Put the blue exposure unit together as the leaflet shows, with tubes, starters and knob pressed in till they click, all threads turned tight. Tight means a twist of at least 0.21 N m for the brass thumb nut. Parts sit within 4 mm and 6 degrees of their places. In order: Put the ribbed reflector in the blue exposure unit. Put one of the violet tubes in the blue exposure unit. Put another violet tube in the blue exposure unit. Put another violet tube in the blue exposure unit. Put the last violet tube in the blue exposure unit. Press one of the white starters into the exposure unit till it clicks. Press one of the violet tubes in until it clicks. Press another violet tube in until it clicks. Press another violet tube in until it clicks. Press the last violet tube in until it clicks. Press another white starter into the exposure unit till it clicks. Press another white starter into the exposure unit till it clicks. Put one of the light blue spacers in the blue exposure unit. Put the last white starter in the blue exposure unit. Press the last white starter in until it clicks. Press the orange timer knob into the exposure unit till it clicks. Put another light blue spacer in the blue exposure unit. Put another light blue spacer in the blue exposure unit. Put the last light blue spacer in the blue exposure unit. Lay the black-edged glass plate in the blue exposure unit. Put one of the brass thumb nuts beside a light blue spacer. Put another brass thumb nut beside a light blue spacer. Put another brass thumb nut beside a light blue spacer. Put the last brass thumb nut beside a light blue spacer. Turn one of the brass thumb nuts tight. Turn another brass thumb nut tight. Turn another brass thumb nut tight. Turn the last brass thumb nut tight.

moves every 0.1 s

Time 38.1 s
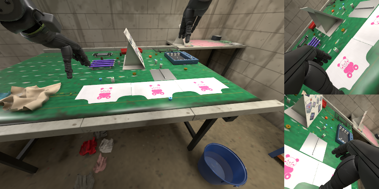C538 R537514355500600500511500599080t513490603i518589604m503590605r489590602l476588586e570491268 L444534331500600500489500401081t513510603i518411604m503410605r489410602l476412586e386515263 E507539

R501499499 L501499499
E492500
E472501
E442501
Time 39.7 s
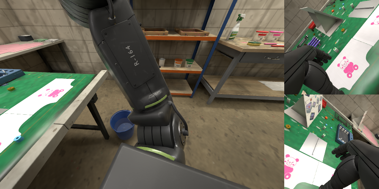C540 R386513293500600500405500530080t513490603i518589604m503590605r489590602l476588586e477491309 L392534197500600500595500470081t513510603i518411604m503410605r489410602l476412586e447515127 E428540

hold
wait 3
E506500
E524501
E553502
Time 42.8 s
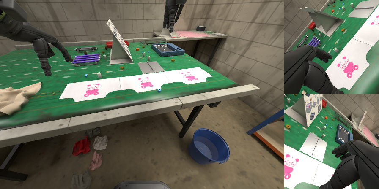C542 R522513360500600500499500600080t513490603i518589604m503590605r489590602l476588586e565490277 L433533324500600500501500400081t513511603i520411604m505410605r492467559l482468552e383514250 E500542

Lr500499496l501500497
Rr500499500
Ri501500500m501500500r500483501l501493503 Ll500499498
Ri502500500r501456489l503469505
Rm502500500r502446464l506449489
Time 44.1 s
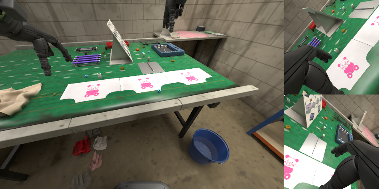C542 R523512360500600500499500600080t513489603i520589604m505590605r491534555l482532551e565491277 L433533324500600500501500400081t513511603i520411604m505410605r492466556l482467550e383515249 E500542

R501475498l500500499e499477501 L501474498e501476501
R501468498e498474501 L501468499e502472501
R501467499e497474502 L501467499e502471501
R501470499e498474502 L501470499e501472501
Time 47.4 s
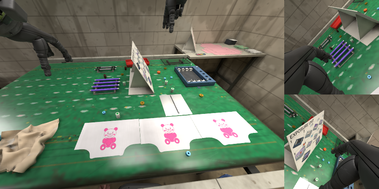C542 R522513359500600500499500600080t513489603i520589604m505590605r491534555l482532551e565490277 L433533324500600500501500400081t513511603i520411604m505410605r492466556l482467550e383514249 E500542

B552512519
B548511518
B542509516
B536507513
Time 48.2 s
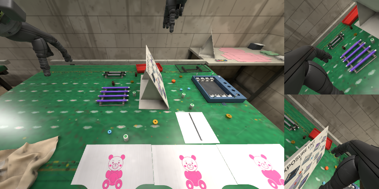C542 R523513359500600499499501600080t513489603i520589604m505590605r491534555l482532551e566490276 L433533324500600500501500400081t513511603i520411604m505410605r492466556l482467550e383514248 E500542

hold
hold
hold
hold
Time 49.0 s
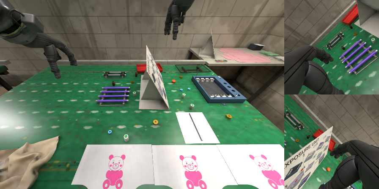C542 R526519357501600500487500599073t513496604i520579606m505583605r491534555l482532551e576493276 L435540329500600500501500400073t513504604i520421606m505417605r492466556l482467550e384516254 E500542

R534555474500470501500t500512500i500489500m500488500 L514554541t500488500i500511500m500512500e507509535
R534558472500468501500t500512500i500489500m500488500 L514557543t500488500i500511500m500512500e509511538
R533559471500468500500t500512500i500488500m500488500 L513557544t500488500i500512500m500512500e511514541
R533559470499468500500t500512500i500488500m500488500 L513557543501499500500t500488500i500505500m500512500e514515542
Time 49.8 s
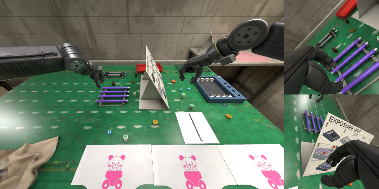C542 R549559339500600500423500564025t513521605i520557606m505559605r491534555l482532551e615525269 L443578359500600499502499400031t513483605i520439606m505439605r492466556l482467550e392524280 E500542

R534560471499468500500t501510497i500494498m500493498r500500499l501501498 L512559542t500498500i500501500m500501500r500500499l501500500
R533559471499468500500t500502500i501500500m500499500r500500501l501500499 L511558539t500490498i500506499m500505499l500500499
R533559471500468500500i500501500 L508552528t499504501i500497501m500497501r500500501l500500501
R533559472500468500500r500500501e511529485 L505543516
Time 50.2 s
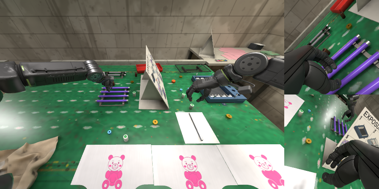C542 R559577330500600500407500536017t513525604i520555605m505555605r491534555l482533550e623540262 L446595371500600499502499400021t513476604i520443605m505443605r492466555l482467549e399533293 E500542

R530560474500471500500e507522489 L502528506
R525560478500474500500 Li500499500
R517554484499483499500 L499504500
R509544491
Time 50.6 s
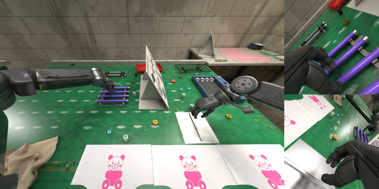C542 R569598322499600500400499503022t513522605i520557605m505557605r491534556l482533550e625547259 L447604374500600500502500400028t512481604i520440605m505440605r492466556l482467550e401537295 E500542

R503527496500497499500
R500513498
hold
hold
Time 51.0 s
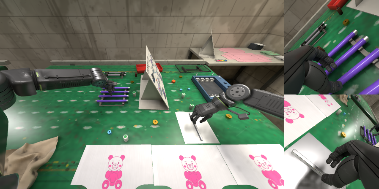C542 R570607321500600500400500498022t513522605i520557605m505557605r491534556l482533550e625549259 L447605374500600500502500400028t512481604i520441605m505440605r492466556l482467550e401537295 E500542

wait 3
R500498499
L499498498
R499498499
hold
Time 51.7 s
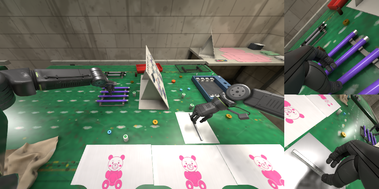C542 R570607321500600500400500498022t513522605i520557605m505557605r491534556l482533550e625549259 L447604374500600500502500400028t512481604i520441605m505440605r492466556l482467550e401537295 E500542

R499499499
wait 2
R499501499 L500501499
R499503499 L501503498
R499505498 L501504498
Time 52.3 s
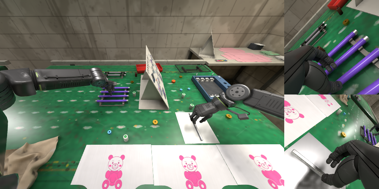C542 R570607321500600500400500499022t513522605i520557605m505557605r491534556l482533550e625549259 L447605374500600500502500400028t512481604i520441605m505440605r492466556l482467550e401537295 E500542

R499506498 L501505498500499500500
R498506498 L501505498
R498506499 L502505498
R498506499 L502505498
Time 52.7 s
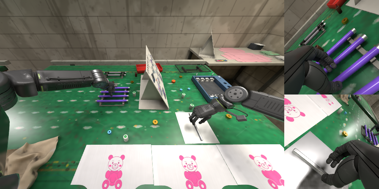C542 R570610321500600500400500499022t513522605i520557605m505557605r491534556l482533550e625549260 L448607374500600500503500400028t512481604i520441605m505440605r492466556l482467550e401538296 E500542

R499506499 L501505498
R500507499 L500505498501500500500
R500507499 L500505498
R499507499 L500505498e503499502
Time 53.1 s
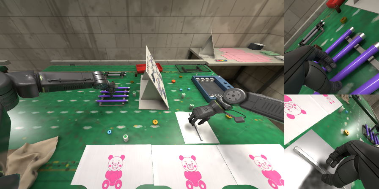C542 R570612321500600500400500498022t513522605i520557605m505557605r491534556l482533550e625550260 L448608373500600500503500400028t512481604i520441605m505440605r492466556l482467550e401539296 E500542

R499506499 L500506499e503500502
R499506499 L500505499
R500506499 L500505499
R500507499 L500505499
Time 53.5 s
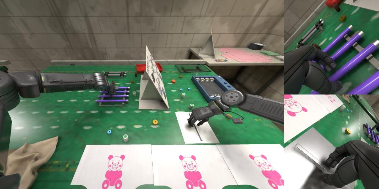C542 R569614321500600500400500499022t513522605i520557605m505557605r491534556l482533550e625550261 L448610373500600500503500400028t512481604i520441605m505440605r492466556l482467550e402539296 E500542

R500507499 L500506499
R500499499 L500499499
R500499499
hold
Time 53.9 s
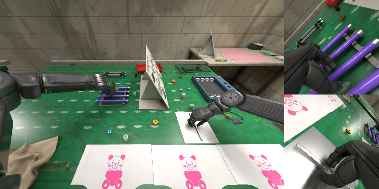C542 R570615321500600500400500499021t513522605i520557605m505557605r491534556l482533550e625550261 L448611373500600500503500400028t512481604i520441605m505440605r492466556l482467550e402539297 E500542

hold
Rt500499500
hold
Rt500501500i499499500m499499500
Rt501509500i499493499m498492498
Rt502517496i499491497m498491496
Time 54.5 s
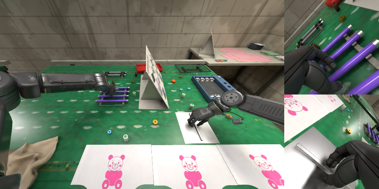C542 R570615321500600500400500499019t513523605i519555605m504555605r491534556l482533550e625550261 L448611373500600500503500400028t512481604i520441605m505440605r492466556l482467550e402539297 E500542

Rt502518494i499491497m499491496
Rt501513495i499491497m500492496
R499499499t501510496i499491497m501492496
hold
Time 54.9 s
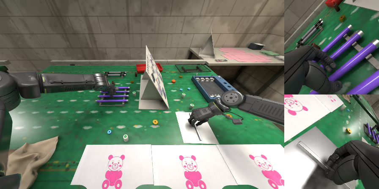C542 R570615321500600500400500499003t514532603i518548603m503548602r491534556l482533550e625550261 L448611373500600500503500400028t512481604i520441605m505440605r492466556l482467550e402539296 E500542

Rt501511496i499493497
Rm500495497
Rt501512495
hold
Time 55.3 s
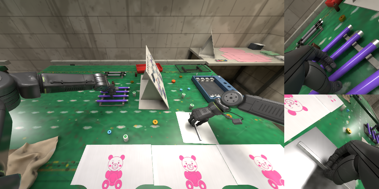C542 R569615321500600500400500499003t514532603i518548603m504547602r491534556l482533550e625550261 L448611373500600500503500400028t512481604i520441605m505440605r492466556l482467550e402539297 E500542

hold
L499500499
L499502498
L499505498
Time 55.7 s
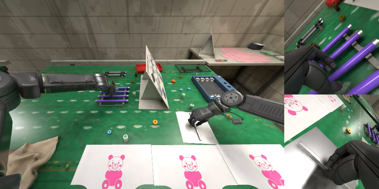C542 R569615321500600500400500498003t514532603i518548603m504547602r491534556l482533550e625550261 L448611373500600500503500400028t512481604i520441605m505440605r492466556l482467550e402539296 E500542

L499506498
L499504499500500499500
hold
L499500499
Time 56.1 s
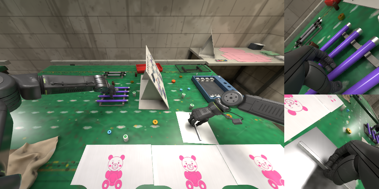C542 R569615321500600500400500498003t514532603i518548603m504547602r491534556l482533550e625550261 L448613373501600500503500400028t512481604i520441605m505440605r492466556l482467550e402540297 E500542

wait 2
Lt501492501i499504501m498505501
Lt502485498i499509498m498509497
Lt502485498i499509498
Lt503483495i499509497m500509496
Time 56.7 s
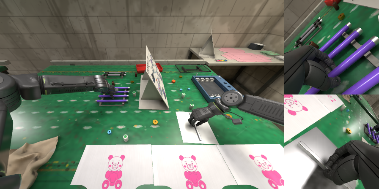C542 R569615321500600500400500499003t514532603i518548603m504547602r491534556l482533550e625550261 L448613373501600500503500400014t513472604i519446605m504446604r492466556l482467550e401540297 E500542

Lt502482494i499509497m500508496
Lt502481493m500508496
Lt501481493m500508496
Lt501481492
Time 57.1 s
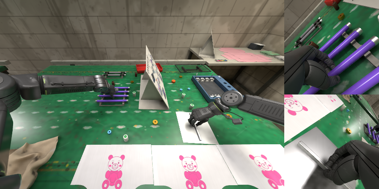C542 R569615321500600500400500499003t514532603i518548603m504547602r491534556l482533550e625550261 L448613373501600500503500400009t514470604i518448604m503448603r492466556l482467550e401540297 E500542

hold
hold
R499497499 L499497499
R499492499 L499493499
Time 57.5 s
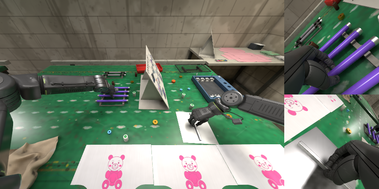C542 R569615321500600500400500498003t514532603i518548603m504547602r491534556l482533550e625550261 L448613373501600500503500400009t513469604i518448604m503447603r492466556l482467550e401540296 E500542

R500478499 L500483499
R499464500500501500500 L500473499
R496451503500505500500 L500463499
R493445506500511500500 L499458499e500480494
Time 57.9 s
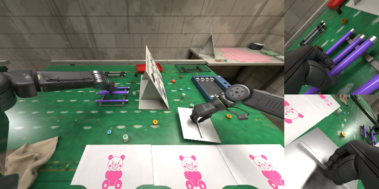C542 R569605321500600500400500500003t514532603i518548603m504547601r491534556l482533550e626549259 L448605373501600500503500400009t514469604i518447604m503448603r492466556l482467550e401537295 E500542

R489448510500522500500 L499458499
R486455513500532500500 L499463499
R484461517500538501500 L499476499
R482463518500541501500 L499488499
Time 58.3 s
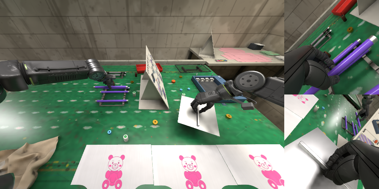C542 R565589326501600500405501532003t514532603i518548603m504547601r491534556l482533550e626547258 L448593373501600500503500400009t514469604i518447604m503448603r492466556l482467550e400532293 E500542

R481464519500542501500
R481464519500542501500
R481464519501542501500 L500499499
R482465519501541501500
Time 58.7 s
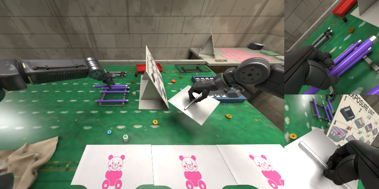C542 R559577332500600499431501573003t514532603i518548603m504547601r491534556l482533550e624541261 L448592373501600500503500400009t514469604i518447604m503448603r492466556l482467550e400531293 E500542

R484469516501537501500
R486475513501530501500
R491484507500519500500
Re494489506
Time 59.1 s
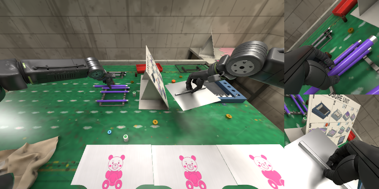C542 R554569337500600500462500593003t514532603i518548603m504547601r491534556l482533550e620533266 L448592373501600500503500400009t514469604i518447604m503448603r492466556l482467550e400531293 E500542

hold
R500499499
hold
hold
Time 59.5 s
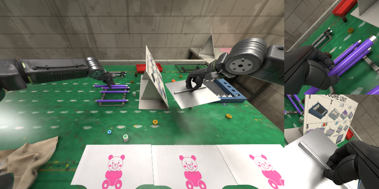C542 R554568338500600499465500594003t514532603i518548603m504547601r491534556l482533550e619532267 L448592373501600500503500400009t514469604i518447604m503448603r492466556l482467550e400531293 E500542

B499500501
B497499502
B494498504
B490496507
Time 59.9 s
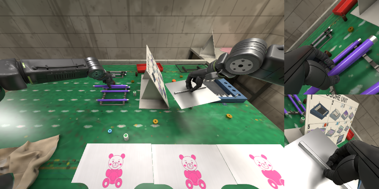C542 R554568338500600499465501594003t514532603i518548603m504547601r491534556l482533550e619532266 L448592373501600500503500400009t514469604i518447604m503448603r492466556l482467550e400531293 E500542

B486495509
B483494512
B480493514
B477491516
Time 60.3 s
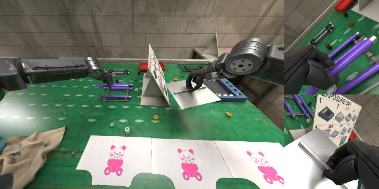C542 R554568338500600499465500594003t514532603i518548603m504547601r491534556l482533550e619532267 L448592373501600500503500400009t514469604i518447604m503448603r492466556l482467550e400531294 E500542

B474490518
B470489521
B467488523
B465487525
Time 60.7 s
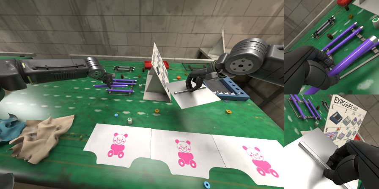C542 R554568337500600499465501594003t514532603i518548603m504547601r491534556l482533550e619532266 L448592373501600500503500400009t514469604i518447604m503448603r492466556l482467550e400531292 E500542

B462486527
B459485529
B456483530
B453482532
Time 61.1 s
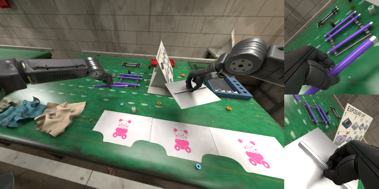C542 R554568338500600499465501594003t514532603i518548603m504547601r491534556l482533550e619532268 L448592373501600500503500400009t514469604i518447604m503448603r492466556l482467550e400531296 E500542

B451481534
B449481536
B446480538
B444478539
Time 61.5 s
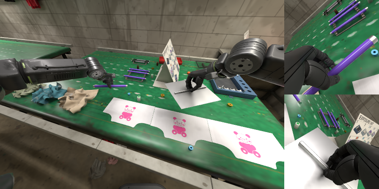C542 R554568338500600499465501594003t514532603i518548603m504547601r491534556l482533550e619532268 L448592373501600500503500400009t514469604i518447604m503448603r492466556l482467550e401531297 E500542

B442477540
B441477542
B439476543
B437475544
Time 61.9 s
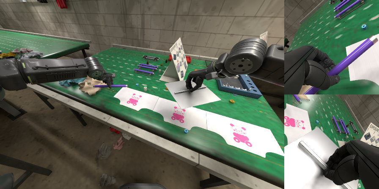C542 R554568338500600499465501594003t514532603i518548603m504547601r491534556l482533550e620532267 L448592373501600500503500400009t514469604i518447604m503448603r492466556l482467550e400531292 E500542

B436475545
B435474546
B433474547
B432473548
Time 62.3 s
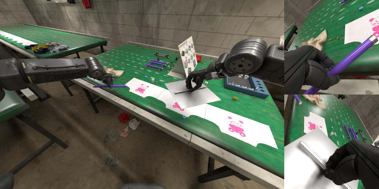C542 R554568338500600499465501594003t514532603i518548603m504547601r491534556l482533550e619532268 L448592373501600500503500400009t514469604i518447604m503448603r492466556l482467550e401531298 E500542

B432473548
B431472549
B430472549
B430472549
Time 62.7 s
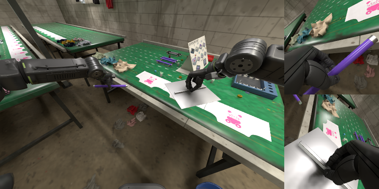C542 R554568338500600499465501594003t514532603i518548603m504547601r491534556l482533550e620532267 L448592373501600500503500400009t514469604i518447604m503448603r492466556l482467550e401531292 E500542

B430472549
B430472550
B430472550
B430473549
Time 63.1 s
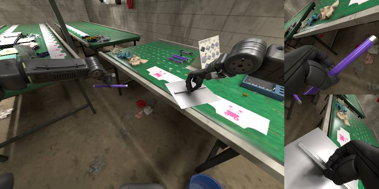C542 R554568338500600499465501594003t514532603i518548603m504547601r491534556l482533550e619532268 L448592373501600500503500400009t514469604i518447604m503448603r492466556l482467550e401531298 E500542

B430473549
B431473549
B432473548
B433473547
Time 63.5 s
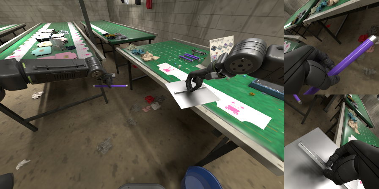C542 R554568338500600499465500594003t514532603i518548603m504547601r491534556l482533550e619532269 L448592373501600500503500400009t514469604i518447604m503448603r492466556l482467550e401531298 E500542

B434473546
B435474546
B437475545
B438476544
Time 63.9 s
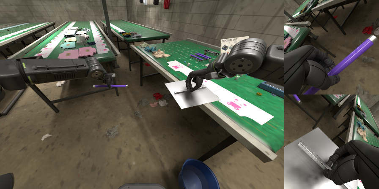C542 R554568338500600499465500594003t514532603i518548603m504547601r491534556l482533550e619532269 L448592373501600500503500400009t514469604i518447604m503448603r492466556l482467550e401531298 E500542

B440477542
B442478541
B443478540
B445479538
